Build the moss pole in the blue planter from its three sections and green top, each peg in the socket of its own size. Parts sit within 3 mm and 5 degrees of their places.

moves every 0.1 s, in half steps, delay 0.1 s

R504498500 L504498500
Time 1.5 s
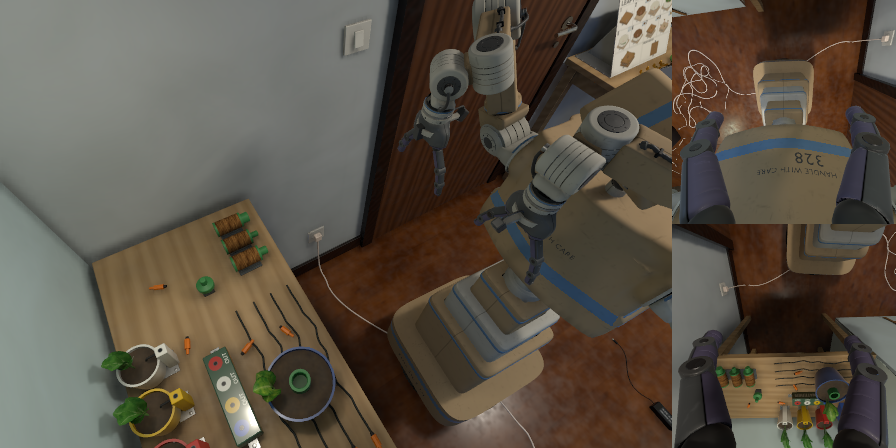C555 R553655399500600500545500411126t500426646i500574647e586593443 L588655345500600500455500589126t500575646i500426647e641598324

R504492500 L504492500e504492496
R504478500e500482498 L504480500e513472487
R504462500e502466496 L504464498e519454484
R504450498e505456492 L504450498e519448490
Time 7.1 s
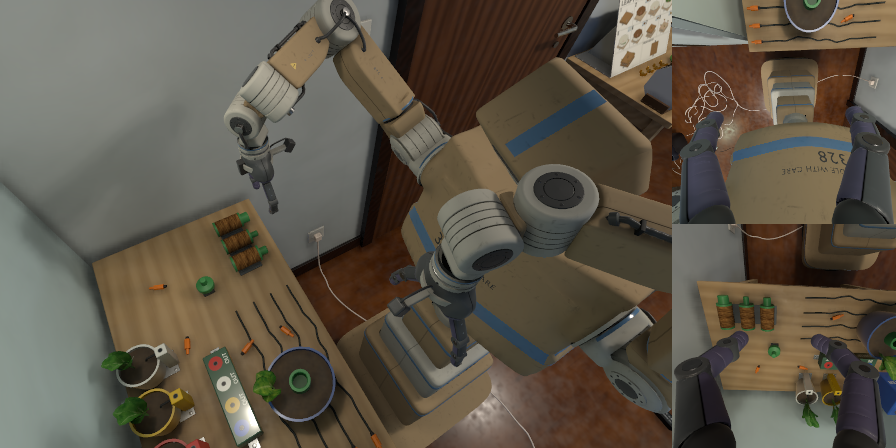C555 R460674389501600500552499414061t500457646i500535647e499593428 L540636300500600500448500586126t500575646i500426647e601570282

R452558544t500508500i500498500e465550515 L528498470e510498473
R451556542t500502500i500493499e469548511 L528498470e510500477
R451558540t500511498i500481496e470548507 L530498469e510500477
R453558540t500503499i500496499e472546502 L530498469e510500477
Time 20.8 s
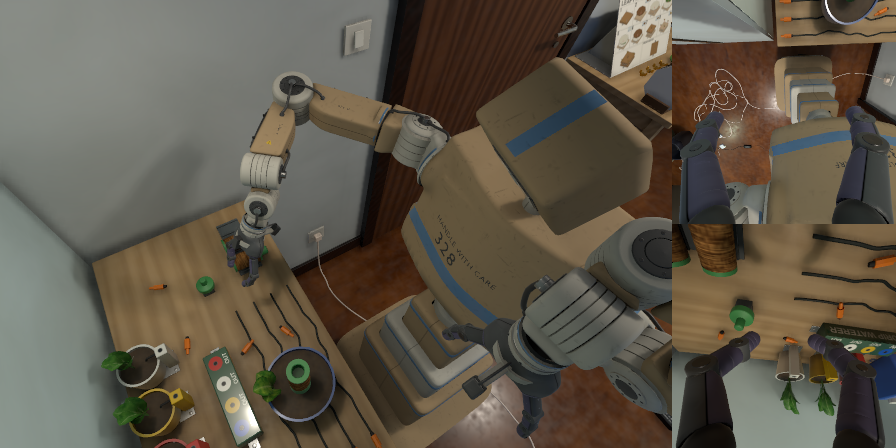C555 R445714364469593478561502420051t500466646i500534647e481634428 L556636280500600500448500586126t500575646i500426647e613571263

R493522563528512480500
R497528564530512479500
R503534560529512482500
R505544554527512482500e488510457
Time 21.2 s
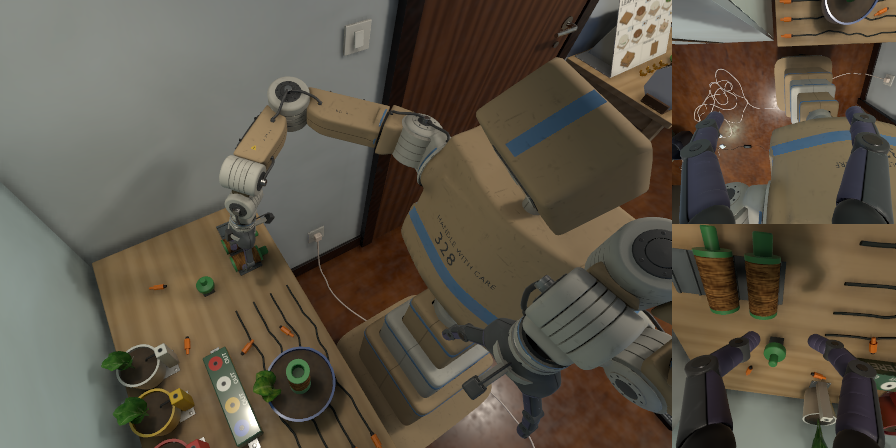C555 R444721379483599501554510416051t500466646i500534647e479634422 L556636280500600500448500586126t500575646i500426647e613571263

R506542542521510486500e490516459
R506532528515506491500e491518469
R505520516508502495500e498510480
R505508508
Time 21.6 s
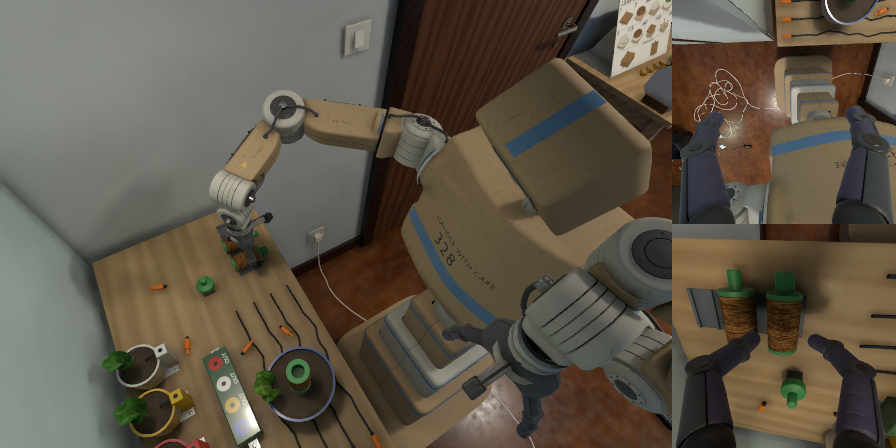C555 R445729386492599513551515415051t500466646i500534647e478637416 L556636280500600500448500586126t500575646i500426647e613571263

hold
hold
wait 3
R504496498
hold
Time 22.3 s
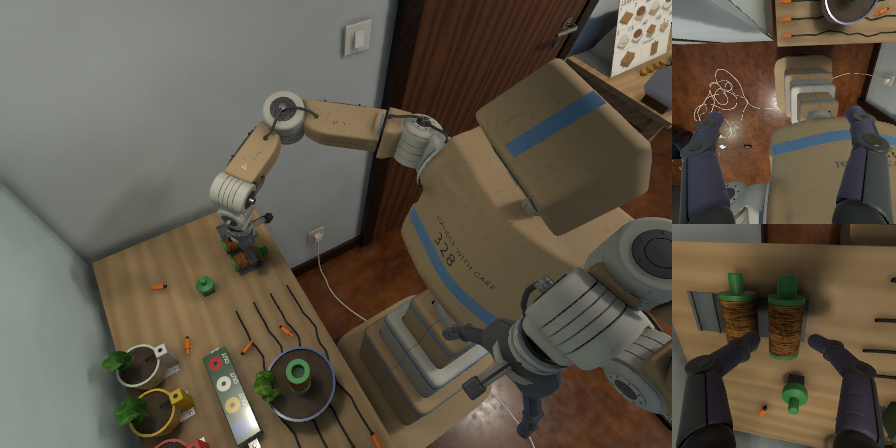C555 R444730386491599513551515415051t500466646i500534647e478637416 L556636280500600500448500586126t500575646i500426647e613571263

hold
hold
R502506500500502500500
R502516502
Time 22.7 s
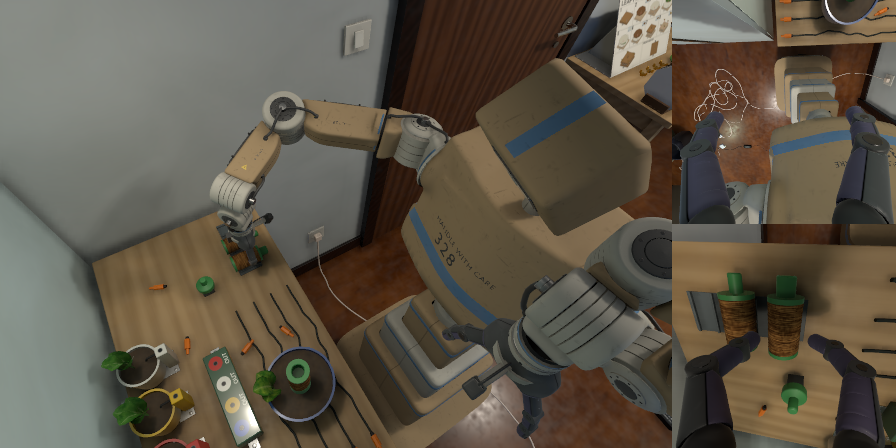C555 R445730386492599513550515415051t500466646i500534647e478637416 L556636280500600500448500586126t500575646i500426647e613571263

R500528504
R501538506502500498500
R498538504
R500532504
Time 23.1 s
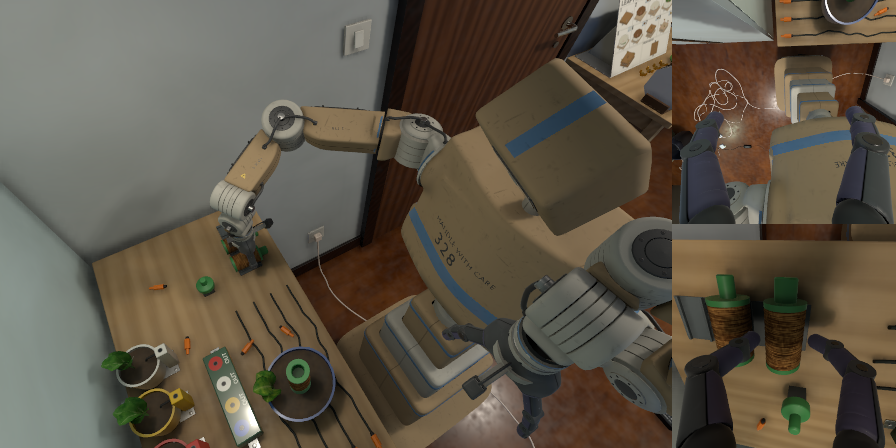C555 R444738387493599514550515415051t500466646i500534647e477642413 L556636280500600500448500586126t500575646i500426647e613571263

R502522502
R502512502
hold
R502498500
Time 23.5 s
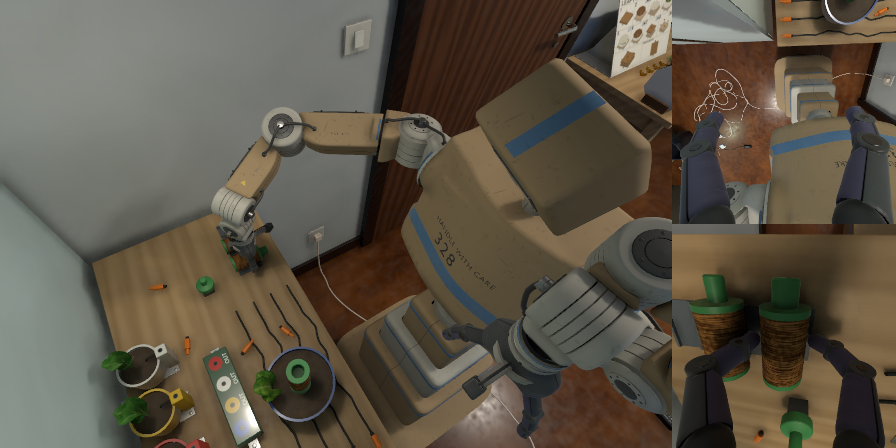C555 R444742388493599514550515415051t500466646i500534647e477644413 L556636280500600500448500586126t500575646i500426647e613571263

Rt500505500i500495500
hold
Rt500505500i500495500
Rt500501500i500498500
Rt500506498i500490497
Rt500512497i500482495
Rt500515495i500477493
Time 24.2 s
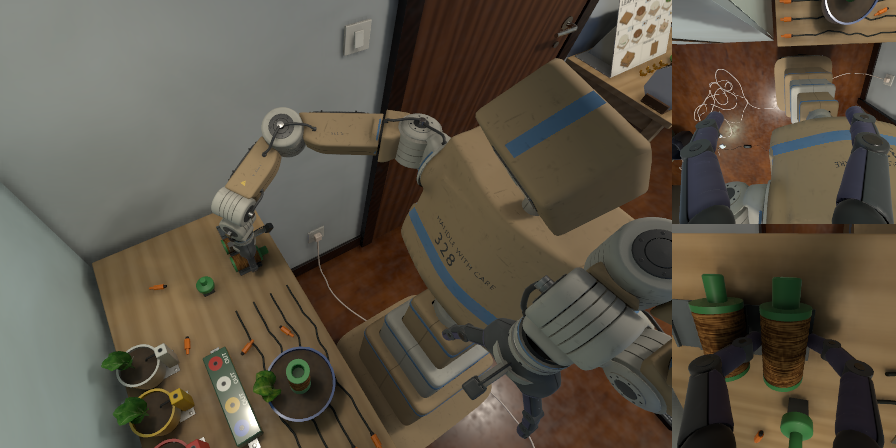C555 R444742388493599514550515415043t500471646i500530646e477644413 L556636280500600500448500586126t500575646i500426647e613571263

hold
Rt500515496
hold
hold
R502486500
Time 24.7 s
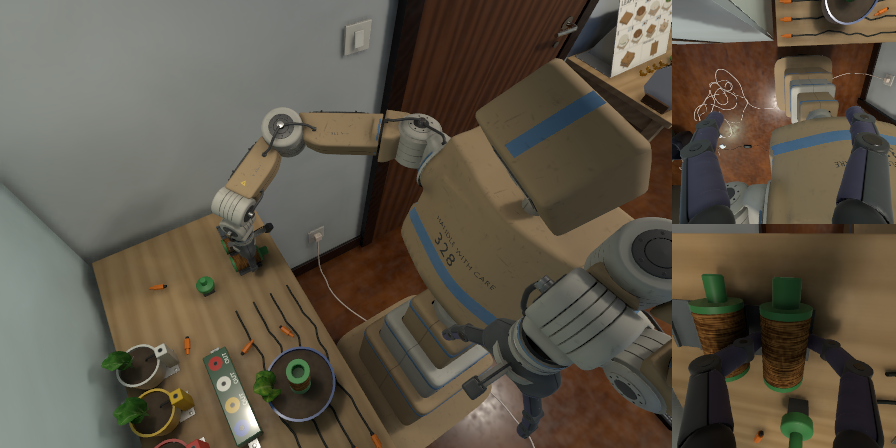C555 R444742388493599514550515415041t500471646i500529646e477644413 L556636280500600500448500586126t500575646i500426647e613571263

R502474498498498502500
R499456494492494505500
R499438486486492505500
R494428478479486508500
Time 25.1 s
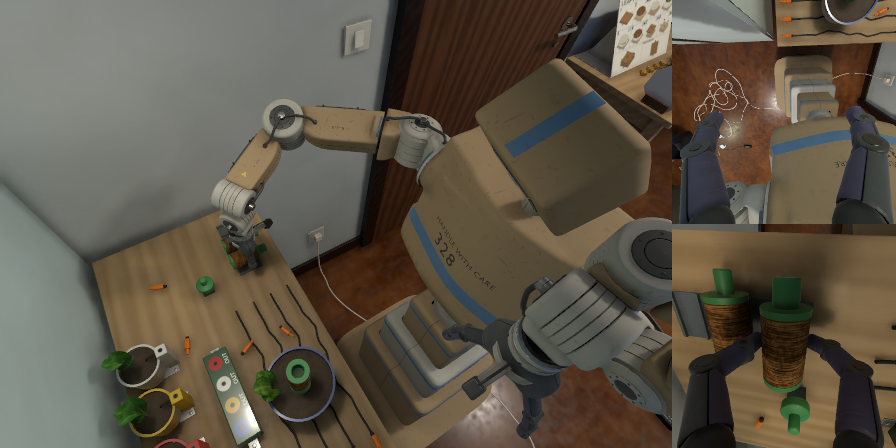C555 R443732385489599506554511416041t500471646i500529646e478639419 L556636280500600500448500586126t500575646i500426647e613571263

R491426469473482510500
R488428459471480512500
R488434451471482511500
R489436443471480511500e510484525
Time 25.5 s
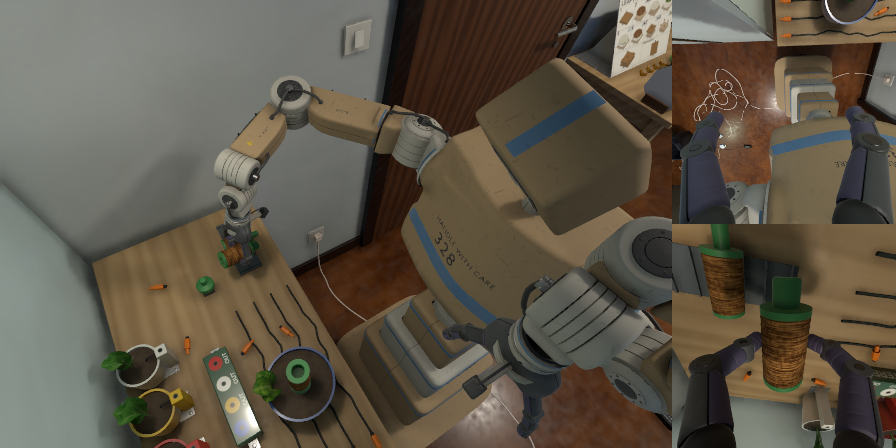C555 R439717375481597482565498424041t500471646i500529646e481634430 L556636280500600500448500586126t500575646i500426647e613571263

R493440440471480512500e510486523
R499444440471480512500
R503446438469480511500
R507448435469482511500
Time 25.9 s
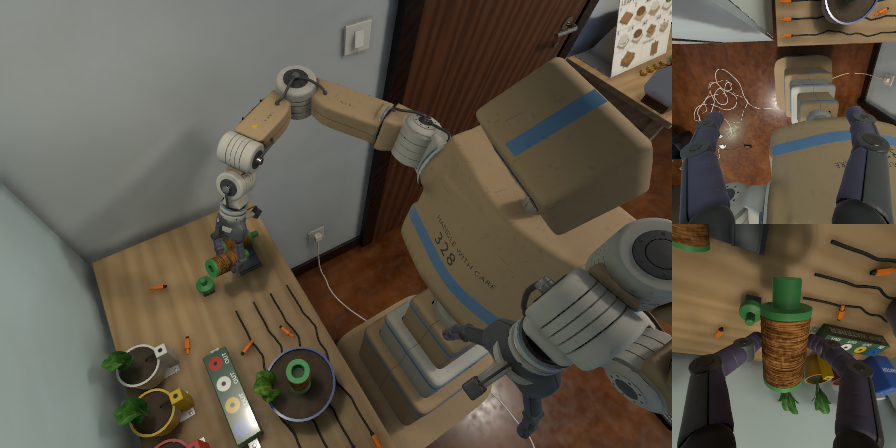C555 R438707363478589461575490435041t500471646i500529646e484633435 L556636280500600500448500586126t500575646i500426647e613571263

R511448435469482513500
R517450434469480513500
R522452434469480513500
R529456435469480511500
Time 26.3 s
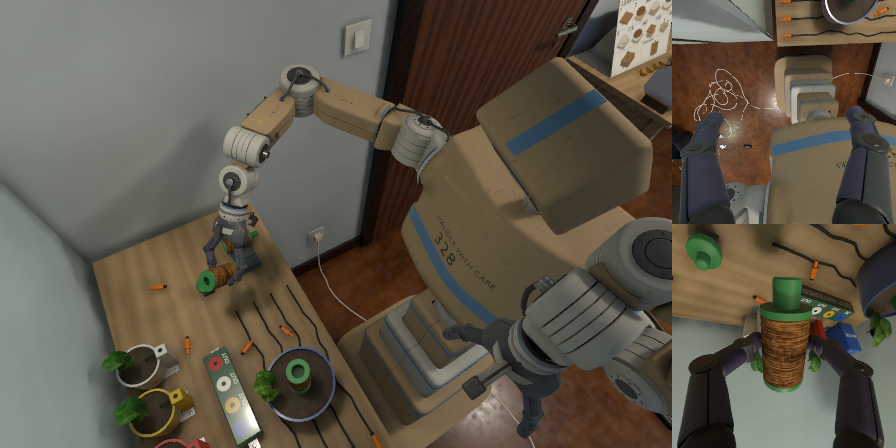C555 R441696348477576439585484449041t500471646i500529646e485635438 L556636280500600500448500586126t500575646i500426647e613571263

R533458437469480511500
R539462438471480512500
R543464438471480512500
R549466438469480513500e498518498
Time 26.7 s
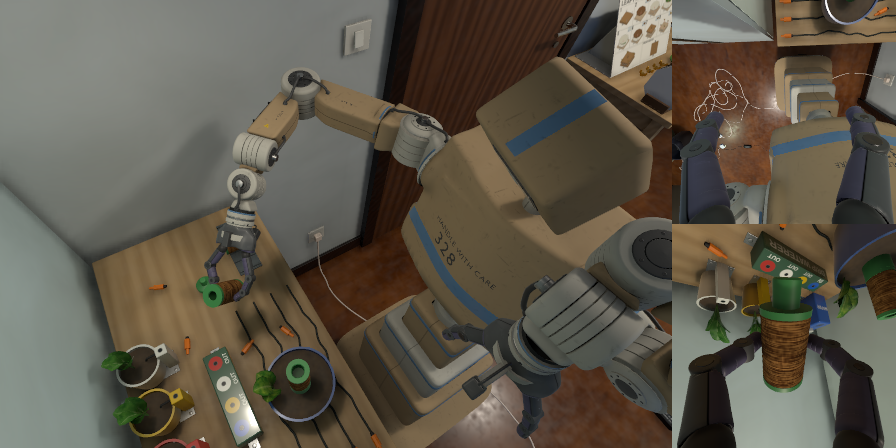C555 R450687332483556419593483469041t500471646i500529646e485638439 L556636280500600500448500586126t500575646i500426647e613571263

R553470441469480511500e498516496
R560472445469480511500
R562476447469480513500
R562480449469480513500
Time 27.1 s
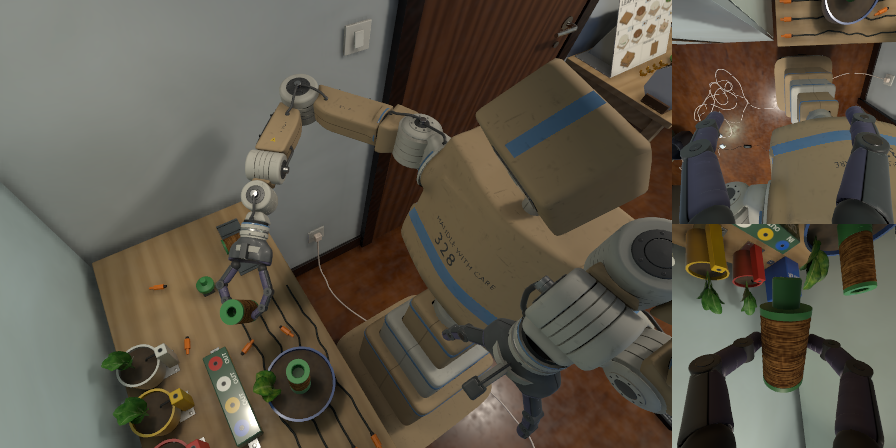C555 R461682321491537408598486484041t500471646i500529646e485643438 L556636280500600500448500586126t500575646i500426647e613571263

R564484446469480513500
R568490446469480511500
R568494446471480511500
R566502446473482510500e487540447
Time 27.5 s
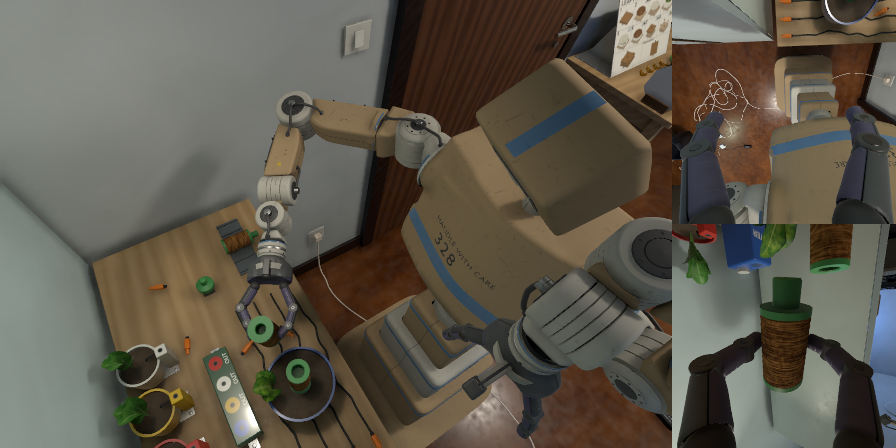C555 R477679307505513401600494504041t500471646i500529646e483652431 L556636280500600500448500586126t500575646i500426647e613571263

R562508445475486510500e491546443
R548508456483490507500e496542452
R530506471490494505500e497524468
R517502487494496502500
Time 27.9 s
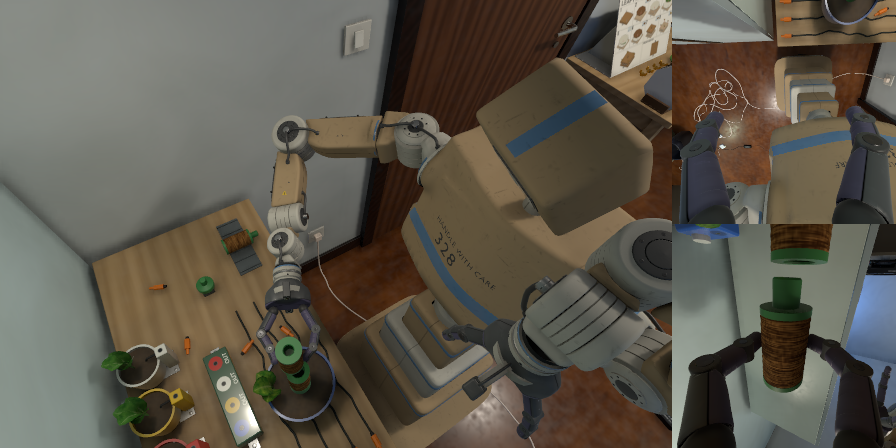C555 R486681299511502401599500511041t500471646i500529646e481659422 L556636280500600500448500586126t500575646i500426647e613571263

hold
hold
hold
R504498500
R504500498
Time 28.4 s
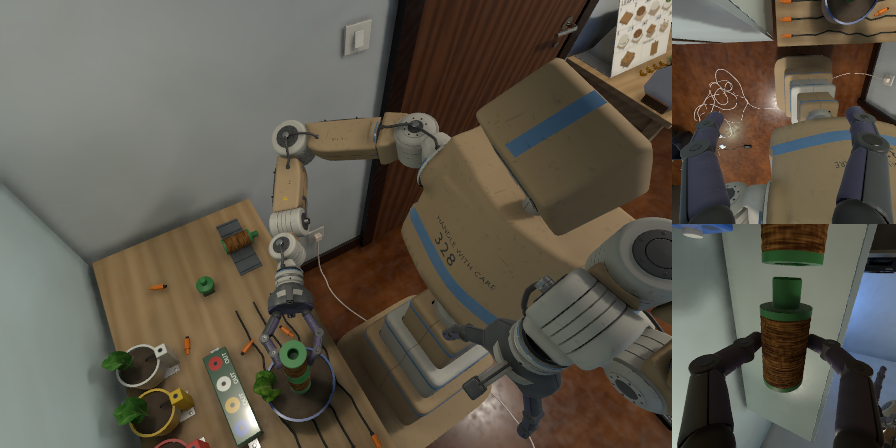C555 R486681299512501401599500512041t500471646i500529646e481660421 L556636280500600500448500586126t500575646i500426647e613571263

R506504498
R506506499502500500500
R506510499
R504514500
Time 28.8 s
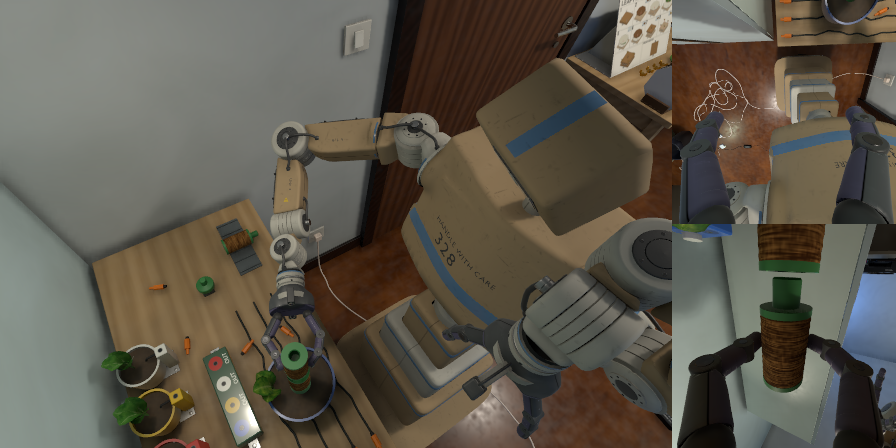C555 R487684298512502401599499512041t500471646i500529646e482661420 L556636280500600500448500586126t500575646i500426647e613571263

R504518500
R504522500
R502520500
R502516502
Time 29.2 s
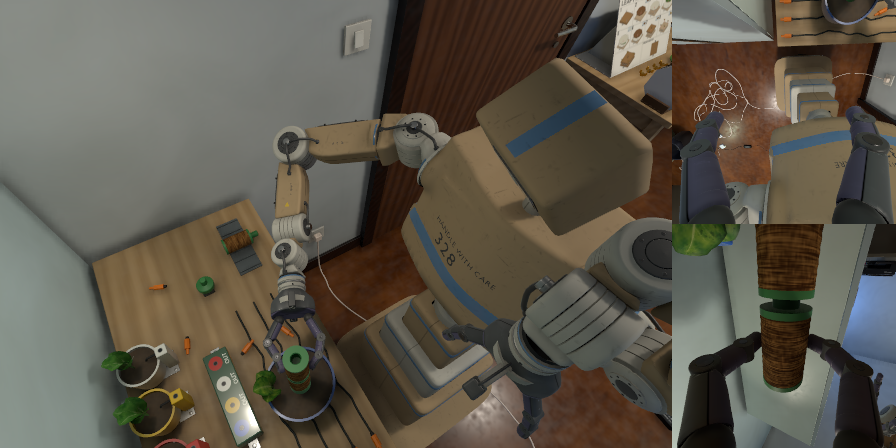C555 R487688298512502401599499512041t500471646i500529646e482663419 L556636280500600500448500586126t500575646i500426647e613571263

R504508502
R502502500
hold
R502500500
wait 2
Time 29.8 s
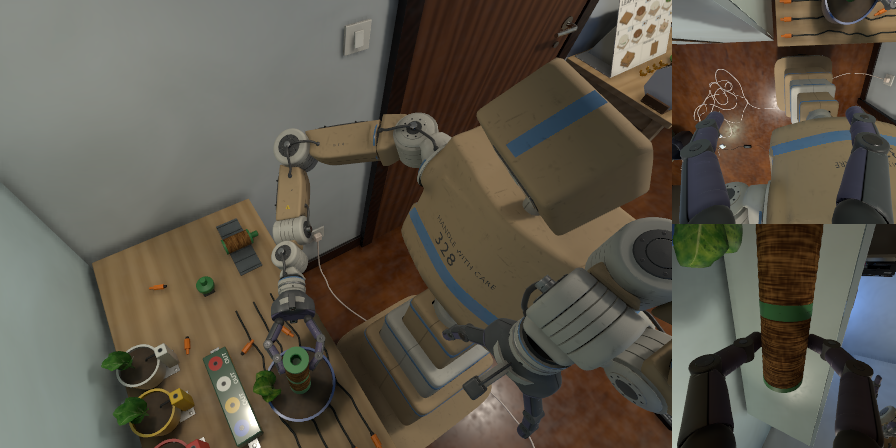C555 R487690298512502401599500512042t500471646i500530646e482664419 L556636280500600500448500586126t500575646i500426647e613571263

Rt500507498i500488497
Rt500499500i500499500
Rt500498500i500502500
Rt500496500i500504500
Rt500494500i500505500
Ri500505500
Ri500503500
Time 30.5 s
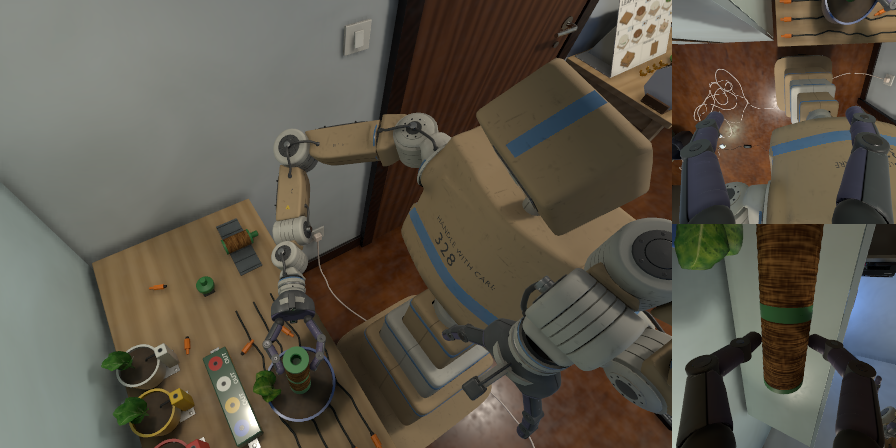C555 R487690298512502401599499512052t500466646i500534646e482664419 L556636280500600500448500586126t500575646i500426647e613571263

Ri500501500
R502498506
R501498516
R497496534502500500500
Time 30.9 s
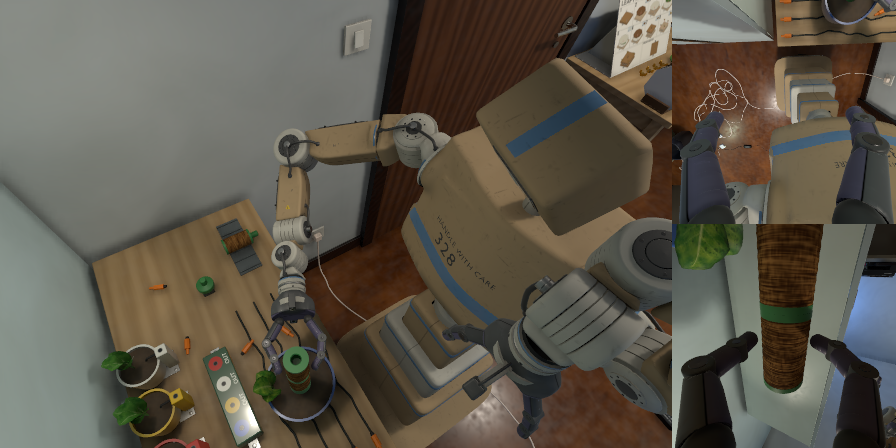C555 R487690299511502401599500511055t500464646i500536646e483664421 L556636280500600500448500586126t500575646i500426647e613571263

R490494553504502498500
R479494562510506495500i500499500
R467492565517510491500
R457492562523514488500t500502500i500496500
